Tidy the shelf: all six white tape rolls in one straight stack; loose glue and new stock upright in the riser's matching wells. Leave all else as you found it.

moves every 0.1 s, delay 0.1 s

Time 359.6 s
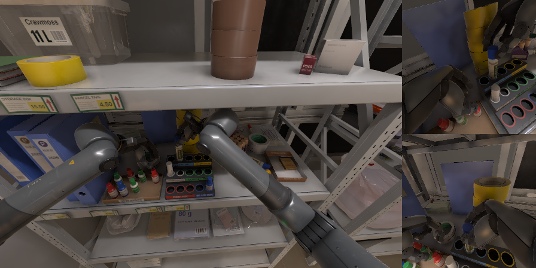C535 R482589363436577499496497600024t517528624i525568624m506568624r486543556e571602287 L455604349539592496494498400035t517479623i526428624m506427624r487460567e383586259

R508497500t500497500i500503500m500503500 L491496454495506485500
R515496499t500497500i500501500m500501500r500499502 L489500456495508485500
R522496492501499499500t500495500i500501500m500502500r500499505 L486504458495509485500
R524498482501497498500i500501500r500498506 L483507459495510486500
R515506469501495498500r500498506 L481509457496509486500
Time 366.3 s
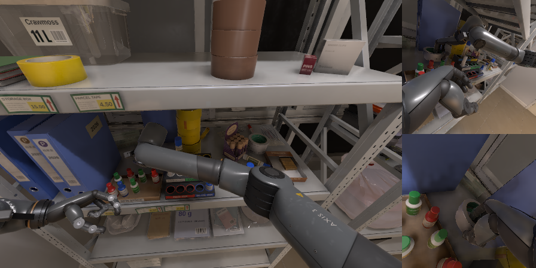C535 R447619366499600499447500585008t517535623i525560624m506559624r487542556e539577301 L438609300581550469464500407035t517479623i526428624m506427624r487460567e396602204

R500467462501503501500
R502473456501504500500
R505479452501505500500
R509484450500506501500e513506500
R516488451500507501500e516505500
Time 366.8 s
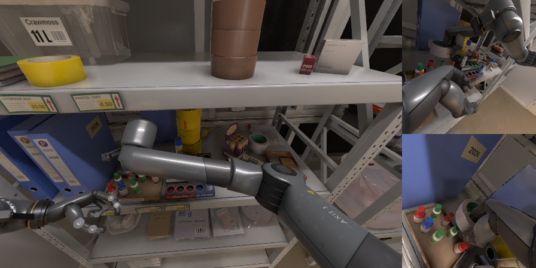C535 R447604346498600501453498588008t517535623i525560624m506559624r487542556e546577302 L438609300581550469464500407035t517479623i526428624m506427624r487460567e396602204

R523491454501508500500e521497503
R533495462501510500500e526496503
R541497471501510500500
R548499482500510500500
R552499493500510500500
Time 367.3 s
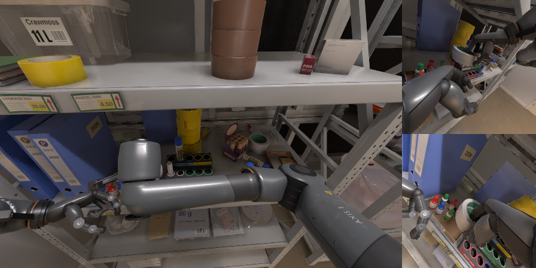C535 R461599324497600504468495594008t517535623i525560624m506559625r487542556e559578302 L438608300581550469464500407035t517479623i526428624m506427624r487460567e396602204

R553500503500510500500
R552501509500509500500e543504488
R551501513500508500500
R551501516500508499500
R549501519501508499500
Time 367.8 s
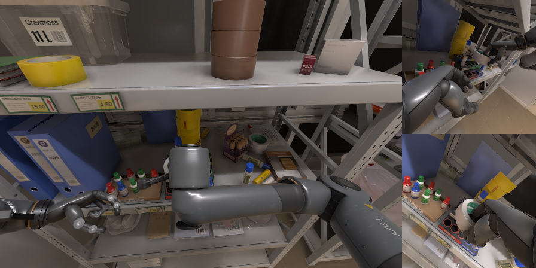C535 R489599326496600506484494599008t517535623i525560624m506559625r487542556e581583296 L438609300581550469464500407035t517479623i526428624m506427624r487460567e396602204

R548501521501507500500
R547502523500507500500
R546502524500506500500e532494479
R545502526501506500500e526497479
R544501528501506499500e521500480
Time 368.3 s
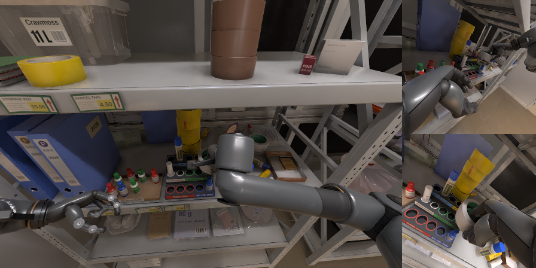C535 R515600337497600506497493600008t517535623i525560624m506559625r487542556e600582285 L438609300581550469464500407035t517479623i526428624m506427624r487460567e396602204

R543501530500505499500e518497483
R541501531500504500500e517494485
R540502533501504500500t504523491m500486493r500501500e513494488
R539502535501504499500e509492493
R537501537500503499500
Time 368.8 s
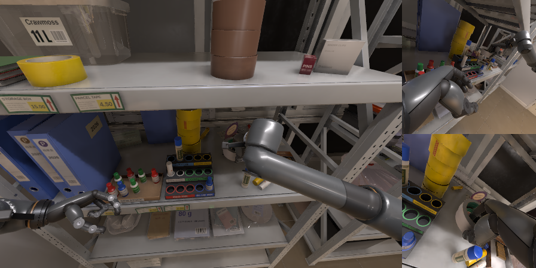C535 R538601353498600507506493600008t517535623i525560624m506559624r486542556e610580276 L438609300581550469464500407035t517479623i526428624m506427624r487460567e396602204

R534501538500502500500
R532501540
R530501543501501499500
R526501545500500499500
R522502546500499499500
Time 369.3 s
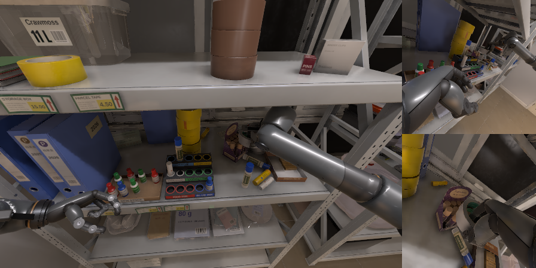C535 R557602375499600507509494599008t517535623i525560624m506558624r486543556e610577278 L438609300581550469464500407035t517479623i526428624m506427624r487460567e396602204

R518501548500499499500
R515501547500499499500
R510501540501500499500
R505500530501501499500
R501499517501501499500
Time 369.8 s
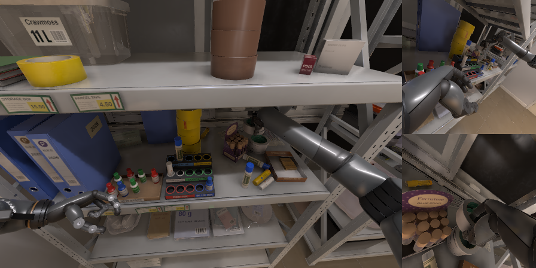C535 R567603399500600505508495600008t517535623i525560624m506558624r486543556e599574289 L438609300581550469464500407035t517479623i526428624m506427624r487460567e396602204

R499499507
hold
hold
hold
R507503490501501500500
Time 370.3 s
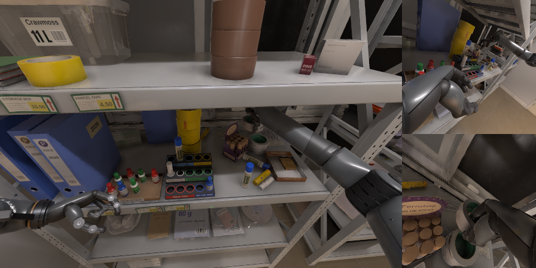C535 R567603404500600506509494599008t517535623i525560624m506558624r486543556e595573293 L438609300581550469464500407035t517479623i526428624m506427624r487460567e396602204

R513506480e523504483
R517511475501500499500
R517514475
R511517483
R505517492
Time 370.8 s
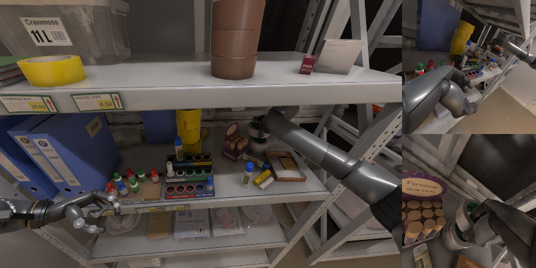C535 R574607395502600507509493599008t517535623i525560624m506558624r486543556e604576284 L438608300581550469464500407035t517479623i526428624m506427624r487460567e395602204

R501515498
R500511500
R499505500
hold
hold
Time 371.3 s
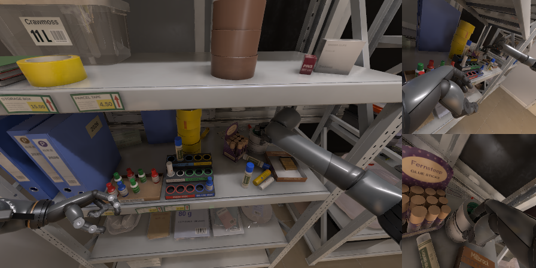C535 R575614392502600507509493599008t517535623i525560624m506558624r486543556e606578281 L438609300581550469464500407035t517479623i526428624m506427624r487460567e396602204

R500500500
Rt502518494i499490497m500490495 L500500501500500501500t500499500i500501500m500502500
Rt501506498i500497499m500496498 L503501506502499505500t500497500i500500501m500501500
Rt500499500i500501500m500501500 L507501513504497509500t500492499i500502500m500503499r500500498
Rt500499500i500501500m500501500 L512502525506497512500t500499500i500499500m500501500r500500499
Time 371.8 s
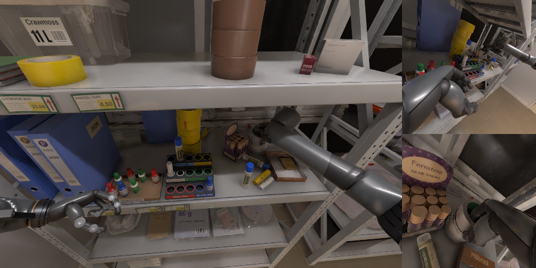C535 R575614392502600507509493599009t517535623i525561624m506558624r486543556e606579281 L438609301579553470465500406033t517478623i526428624m506428624r487460567e395602205

Rt500499500i500502500m500502500 L517502536508498514500i500501500r500500501
Rt500498500i500502500m500502500 L519500539507498515500m500499501r500500501
R500499501t500494500i501506500m500507500r500499502 L518497538505498515500
R500492500t500491500i501508500m500509500r500499505 L516495532502496516500t500501500
R500482499t500493500i500505500m500507500r500499505 L513494527501494516500
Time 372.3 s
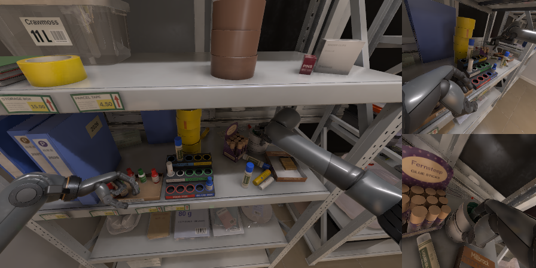C535 R575614392502600507509493599017t517531623i525565625m506563625r486543557e606579281 L446610318564574479468502405031t517477623i526429625m506429625r487460567e387598220

R500471498r500499505 L509493523501493515500
R500465496499498500500t500498500i500501500m500502500r500499505 L503492520500492515500
R496474483498492502500t500497500i500503500m500503500r500499504 L493493518500490514500
R493488469498486504500r500499503e522492478 L485495517502489512500
R491504460497483505500 L477497514503488510500
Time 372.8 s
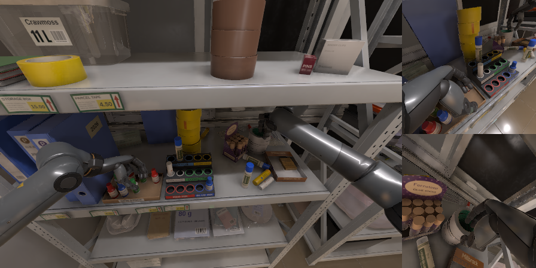C535 R574601389500600506504494600031t517523623i526571625m506571625r487541565e609574280 L448607331543589487481494402032t517477623i526429625m506429625r487460567e379587237

R489512457497483505500 L472498511504487510500
R484517457495483504500 L475499508504489509500
R478518459494483504500 L483500505504491508500
R472515464495483505500 L490501503503495506500
R469510470496484506500 L496501501501498503500
